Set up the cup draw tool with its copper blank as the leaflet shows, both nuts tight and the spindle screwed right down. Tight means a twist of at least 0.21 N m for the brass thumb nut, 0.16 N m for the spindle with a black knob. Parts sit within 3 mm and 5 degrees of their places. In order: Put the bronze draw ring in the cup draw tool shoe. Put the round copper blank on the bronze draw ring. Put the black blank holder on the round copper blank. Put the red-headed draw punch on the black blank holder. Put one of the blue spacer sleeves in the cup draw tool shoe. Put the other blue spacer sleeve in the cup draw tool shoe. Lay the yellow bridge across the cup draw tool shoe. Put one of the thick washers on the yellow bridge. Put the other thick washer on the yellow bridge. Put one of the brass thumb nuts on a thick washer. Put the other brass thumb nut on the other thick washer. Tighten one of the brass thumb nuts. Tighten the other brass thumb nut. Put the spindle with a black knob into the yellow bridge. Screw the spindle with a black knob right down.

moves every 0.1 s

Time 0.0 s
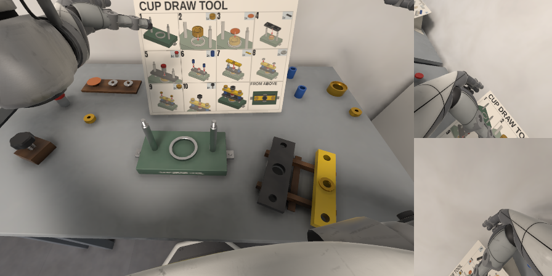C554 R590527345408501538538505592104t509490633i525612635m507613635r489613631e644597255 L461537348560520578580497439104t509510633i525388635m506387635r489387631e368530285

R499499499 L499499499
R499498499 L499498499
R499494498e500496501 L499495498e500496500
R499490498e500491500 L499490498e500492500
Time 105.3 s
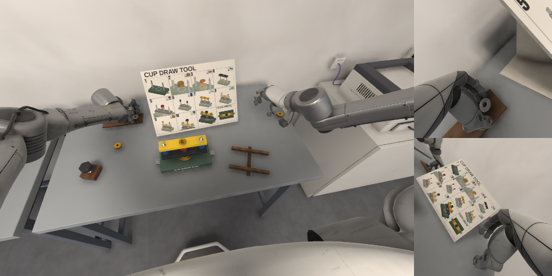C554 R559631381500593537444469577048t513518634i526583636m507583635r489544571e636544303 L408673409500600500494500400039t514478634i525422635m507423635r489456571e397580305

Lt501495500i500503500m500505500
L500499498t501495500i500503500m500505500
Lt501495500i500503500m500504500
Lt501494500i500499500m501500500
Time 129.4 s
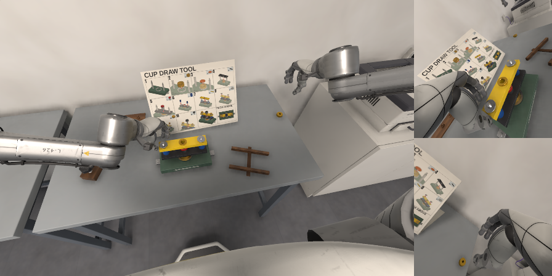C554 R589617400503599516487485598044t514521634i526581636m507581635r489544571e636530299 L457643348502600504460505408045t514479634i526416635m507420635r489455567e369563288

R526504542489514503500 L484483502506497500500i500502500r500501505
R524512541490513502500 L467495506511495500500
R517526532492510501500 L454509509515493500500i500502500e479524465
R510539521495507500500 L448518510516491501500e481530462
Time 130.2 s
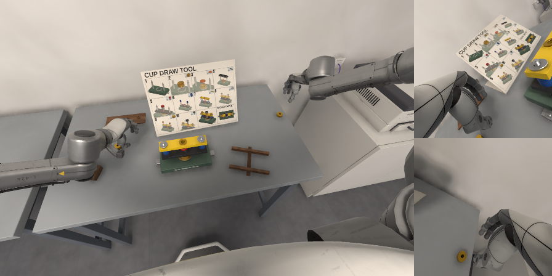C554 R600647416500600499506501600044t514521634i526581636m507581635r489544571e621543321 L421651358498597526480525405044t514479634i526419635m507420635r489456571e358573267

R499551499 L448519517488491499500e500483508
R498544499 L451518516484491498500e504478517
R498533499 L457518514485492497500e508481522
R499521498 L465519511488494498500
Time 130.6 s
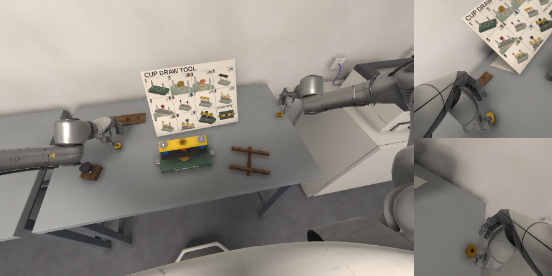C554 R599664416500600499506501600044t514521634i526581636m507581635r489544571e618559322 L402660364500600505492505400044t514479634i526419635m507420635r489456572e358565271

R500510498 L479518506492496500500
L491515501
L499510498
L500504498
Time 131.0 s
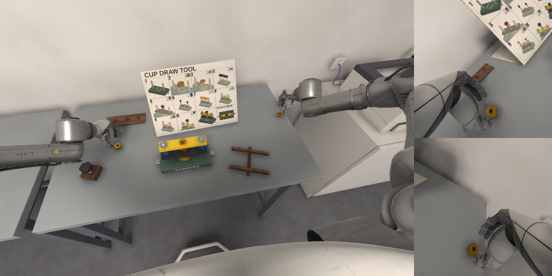C554 R599666416500600500506500600044t514521634i526581636m507581635r489544571e618562322 L398666365500600500494500400044t514479634i526419635m507420635r489456572e361566275

hold
hold
hold
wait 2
R499509498 L498510499
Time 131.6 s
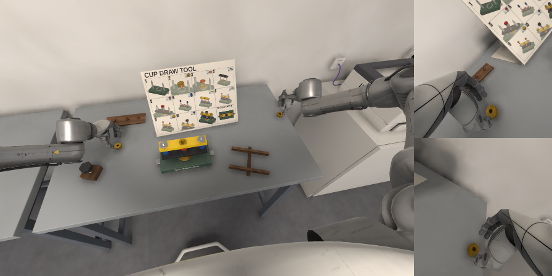C554 R599666416500600500506500600044t514521634i526581636m507581635r489544571e618562322 L398666365499600500494500400044t514479634i526419635m507420635r489456572e361566275

R499520497 L496520499500500499500
R499523498 L497523499
R499518499 L499518499
R500509498 L500510499
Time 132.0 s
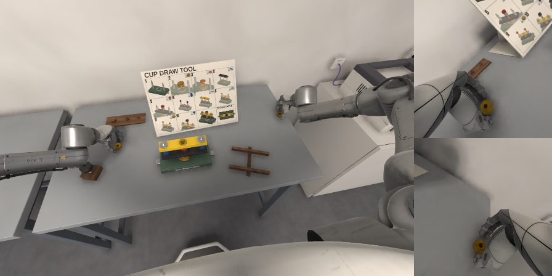C554 R599675416500600500506500600044t514521634i526581636m507581635r489544571e616569322 L397675365500600500494500400044t514479634i526419635m507420635r489456572e362573274

hold
hold
hold
hold
hold
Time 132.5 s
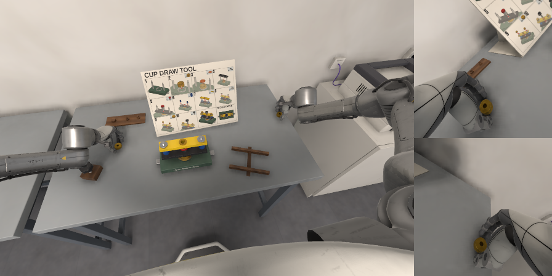C554 R599675416500600500506500600044t514521634i526581636m507581635r489544571e616570322 L397675365500600500494500400044t514479634i526419635m507420635r489456572e363574275

hold
hold
Lt500499500i500502500m500501500
Lt501496500i500505500m500504500
hold
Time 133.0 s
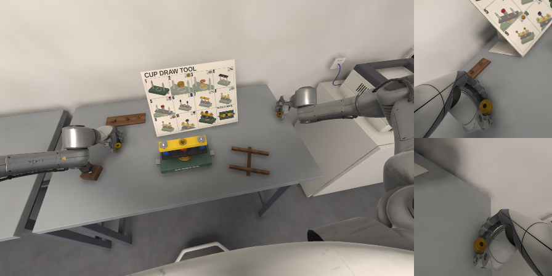C554 R599675416500600500506500600044t514521634i526581636m507581635r489544571e616570322 L398675365500600500494500400039t514477634i526423635m507422635r489456572e363574275

Lt501496500i500505500m500504500
Li500505500m500504500
Lt500497500i500505500m500504500
Li500505500m500504500
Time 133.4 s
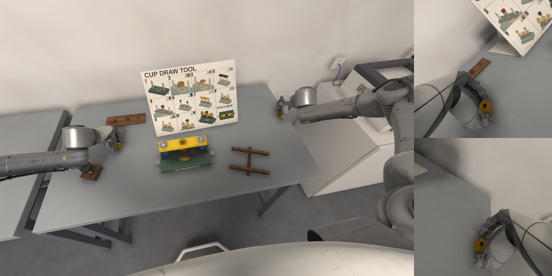C554 R599675416500600500506500600044t514521634i526581636m507581635r489544571e616570322 L398675365500600500494500400030t515474634i526429635m507427635r489456572e363574274

Lt500497500i500505500m500504500
Lt500501500i500501500m500504500
Lm500504500
Lt500501500i500499499m500504500
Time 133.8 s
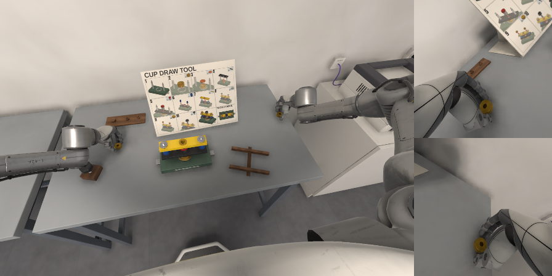C554 R599675416500600500506500600044t514521634i526581636m507581635r489544571e616570322 L398675365500600500494500400028t514475634i526430636m507431635r489456572e363574274

Lm500504500
Lt500496500i499503500m500501500
Lt501490498i499506499m500502498r500500497
L500498498t501489498m500503498
L500490498t501488497i499505498m500504498r500500497
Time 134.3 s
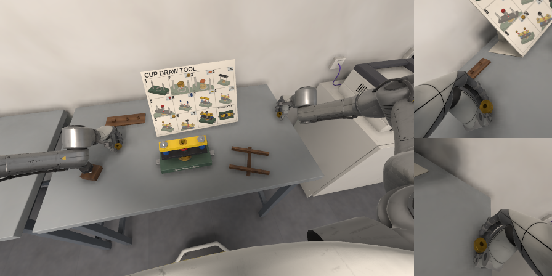C554 R599675416500600500506500600044t514521634i526581636m507581635r489544571e616570322 L398675365500600500494500400026t515473634i526431635m507433635r489456569e363574274

L503479498t501487497i499507498m499505498r500500497
L514471496500502500500t501486497m499506498r500500497e498476506
L525468492500505500500t501486497i499508498r500500497
L536468489500506500500t501484496i499509497m500507497r500499497
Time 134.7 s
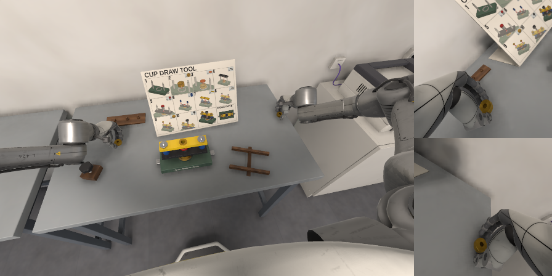C554 R599675416500600500506500600044t514521634i526581636m507581635r489544571e616570322 L403665363500600500491500400025t515472634i526431635m506433635r489456565e361566275

L542469487500507500500t501482495i498510497m500508497r500499497
L546470486500508500500t501481495i498511497r500499497
L546470486499508500500t501479495i498512497m500509497r500499497e507481514
L545470487499508500500t501480495e508480515
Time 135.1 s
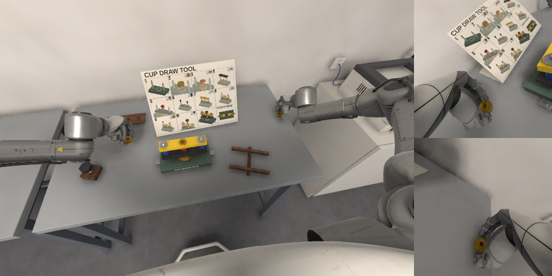C554 R599675416500600500506500600044t514521634i526581636m507581635r489544571e616570322 L421652358500600501481500402024t515472634i525431635m507433635r489455561e361559277

L546469486500508500500t501480494r500499499e510481517
L546470486500508500500t501480494e511481517
L545470486499507500500t501479494
L545470486499507500500t501480494
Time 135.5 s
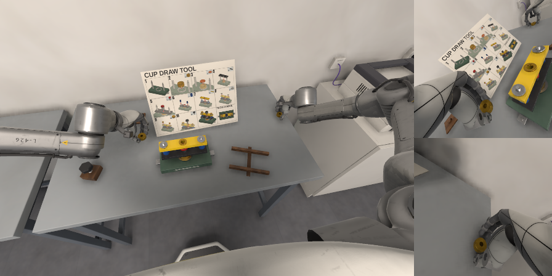C554 R599675416500600500506500600044t514521634i526581636m507581635r489544571e616570322 L440640353499600501470500404024t515472634i526431636m507434635r489454560e365551284

L544471486500508500500t501480494
L539477488500507500500t501480494
L532486490500506499500t501480494e516491517
L519498493t500480494e511501511
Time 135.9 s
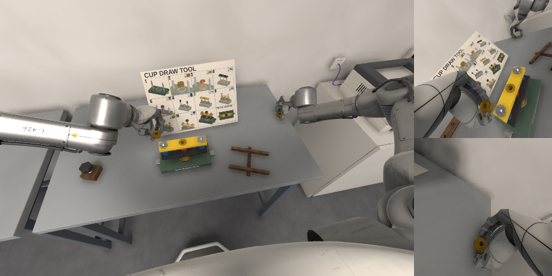C554 R599675416500600500506500600044t514521634i526581636m507581635r489544571e616570322 L457631348500600501461500408024t515472634i526431636m507434635r489454560e371546291

L507507497t500480494e505507506
L500508498t500480494e503506503
Lt500480494e501502502
Lt500480494
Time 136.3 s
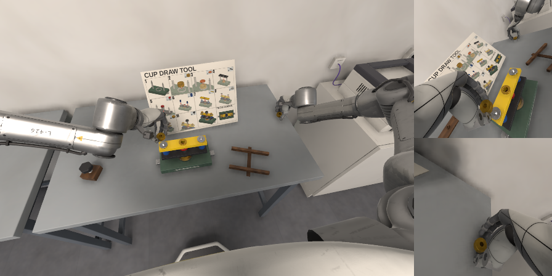C554 R599675415500600500506500600044t514521634i526581636m507581635r489544571e616571322 L459634347500600501460501408024t515472634i526431636m507434635r489454560e372548292

Lt500480494
Lt500480494
Lt500480494
Lt500480494
Lt500480494
Lt500480494
Lt500480494
L499500499t500480494
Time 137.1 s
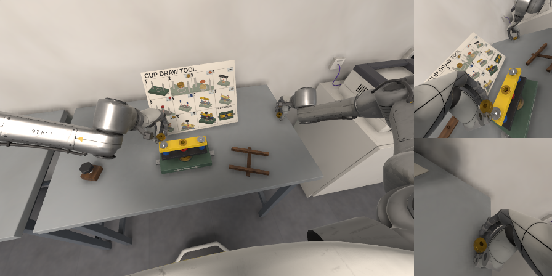C554 R599676416500600500506500600044t514521634i526581636m507581635r489544571e616571322 L459634348500600501460501408024t515472634i526431636m507434635r489454560e372549292

L499507499t500480494
L499514499t500480494
L499517498t500480494
L499514498t500480494
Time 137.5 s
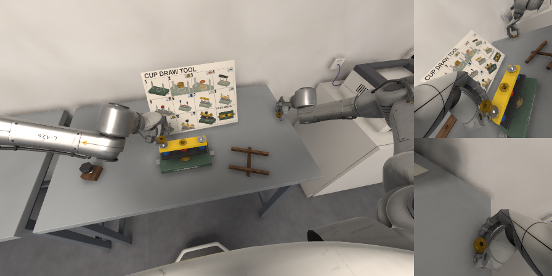C554 R599676416500600500506500600044t514521634i526581636m507581635r489544571e616571322 L459639348500600500460500408024t515472634i526431636m507434635r489454560e372553292

L500511498t499480494
L500508499t499480494
Lt499480494
Lt499480494
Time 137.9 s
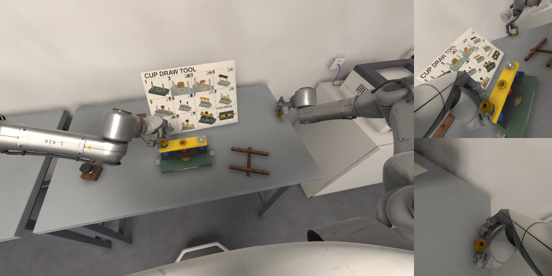C554 R599676416500600500506500600044t514521634i526581636m507581635r489544571e616571322 L459643348500600501460501408024t515472634i526432635m507434635r489454560e373557292

Lt499479494
R499499499 L499500499t499479494
Lt499479494
Lt499479494
Lt499479494
Lt499479494
Lt499479494
Lt499479494
Rt500502500i500497500m500498500 Lt499479494
Rt501505500i500494500m500495500 Lt499480494
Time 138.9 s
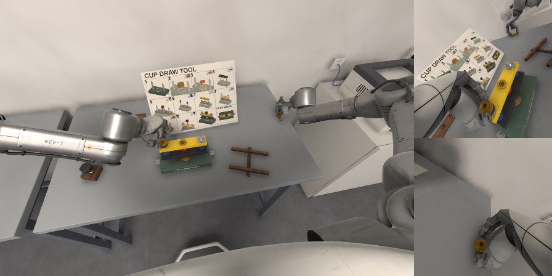C554 R599676416500600500506500600041t514522634i526579636m507580635r489544571e616571322 L459643348500600501460501408024t515472634i526432635m507434635r489454560e373557292

Ri500494500m500495500 Lt499480494
Rt501504500i500494500m500495500 Lt499479494
Rt500503500i500494500m500495500 Lt499479494
Rt500503500i500494500m500495500 Lt499479494m500508497
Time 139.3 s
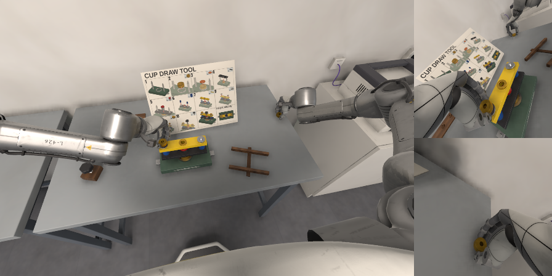C554 R599676416500600500506500600029t515526634i526571636m507573635r489544571e616571322 L459643348500600501460501408024t515473634i526432635m507434635r489454560e373557292

Rt501504500i500494500m500495500 Lt499479494
Rt500499500i500499500m500495500 Lt499479494
Rm500495500 Lt499479494
Rt500505499i499495499m500498499 Lt499479494
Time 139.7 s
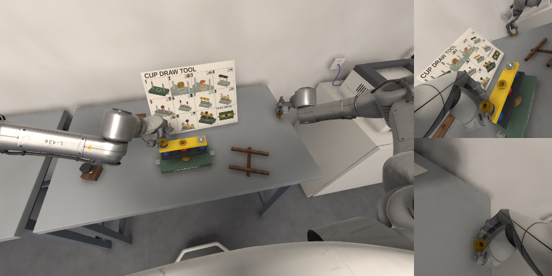C554 R599676416500600500506500600027t514525634i526569636m507568636r489544571e616571322 L459643348500600501460501408024t515473634i526432635m507434635r489454560e373557292

Rt501515497i499491498m500496498r500500497 Lt499479495
Rt502519496i499490497m500495497 Lt498479495
R499497498t502517496r500500497 Lt498479494
R498488498t501517496i498490497m500494498r500500497 Lt498479494
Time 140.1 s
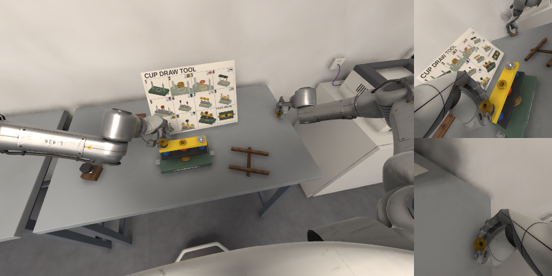C554 R599675416500600500506500600024t515528634i527568636m507567635r489544568e616571322 L459643348500600501460501408024t515473634i526432635m507434635r489454560e373557292

R495478497500499500500t501516496r500500497 Lt498479494
R483473489500496500500t501517496i498489497r500500497 Lt498479494
R471474481500493500500t502517496r500501497 Lt498479494
R460477475500491500500t502519495i497488496m499493497r500501497 Lt498479494
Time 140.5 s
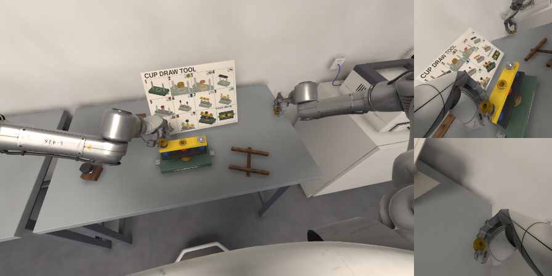C554 R591665411500600501499499600023t515528634i527568636m507567635r489544564e620563320 L459643348500600501460501408024t515473634i526432635m507434635r489454560e373557292

R454480472499490500500t502521494i497487496m499492497r500501497 Lt498479494
R451481471499489500500t502522493i497486495e502485500 Lt498479494
R451481471499488500500t502522494r500501498e498485504 Lt498479494
R452482470499488500500t502522494e497486504 Lt498479494
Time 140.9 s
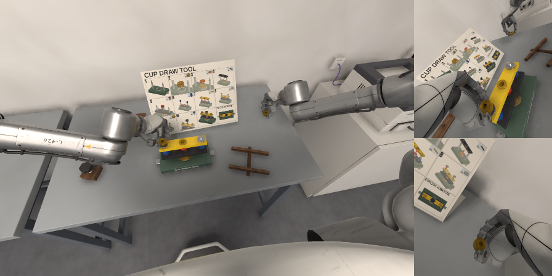C554 R571657399501600501483499599023t515528634i526568636m506567635r489546561e623556318 L459642348500600501460501408024t515473634i526432635m507434635r489454560e373556292

R452481471499489500500t502522494r499501499e496488504 Lt498479494
R452481471499489501500t502522494e494489506 Lt498479494
R451481471499489501500t502522494e492491508 Lt498479494
R452481471500489500500t502522494e490490510 Lt498479494
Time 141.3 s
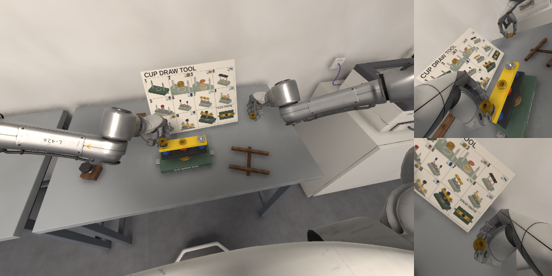C554 R551649388500600501468500595023t515528634i526568636m506567635r488546560e622551320 L459642348500600501460501408024t515473634i526432635m507434635r489454560e373556292

R452482471500488500500t502522494 Lt498479494
R452482471499488500500t502522494 Lt498479494
R452482471499489500500t502522494 Lt498479494
R452481471499489500500t502522494e480491515 Lt498479494
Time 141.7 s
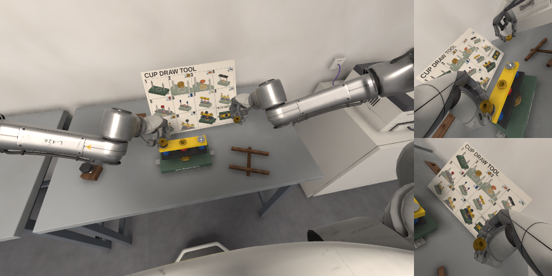C554 R532642376501600501453500588023t515528634i526568636m506567635r488546560e617549324 L459642348500600501460501408024t515473634i526432635m507434635r489454560e373556292

R452481471499489500500t502522494e478491516 Lt498479494
R452481471500489500500t502522494e477493516 Lt498479494
R452481471500489501500t502522494m500493497e475493516 Lt498479494
R453481471500489501500t502522493e470490517 Lt498479494
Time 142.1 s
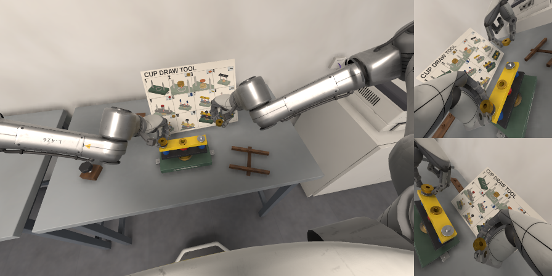C554 R512634364500600501440499580023t515528634i526568636m506567635r488546560e608545330 L459641348500600501460501408024t515473634i526432635m507434635r489454560e373556292

R454482472499489500500t502522493e469490517 Lt498479494
R458487475499490500500t501522493e471496515 Lt498479494
R466494479500492500500t501522494e474502512 Lt498479494
R479502487500495500500t501522494e482506508 Lt498480494
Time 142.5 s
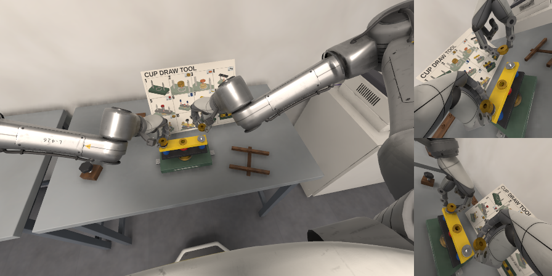C554 R497630356500600500431500572023t515528634i526568636m507567635r488546560e596543336 L459642348500600501460501408024t515472634i526432636m507434635r489454560e373556292

R492509494t501522494e490510504 Lt498480494
R499508498t501522493e497507502 Lt498480494
R501502499500500501500t501522493e499504500 Lt498480494
Rt501522493e500500500 Lt498479494m499507497
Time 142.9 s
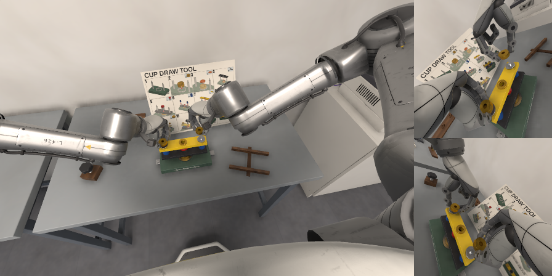C554 R495633354500600500429500571023t515528634i526568636m507567635r488546560e594546337 L459642348500600501460501408024t515473634i526432636m507434635r489454560e373556292

Rt501522493 Lt498479494
Rt501522494 Lt498480494
Rt501522494 Lt498480494
Rt501522494 Lt498480494
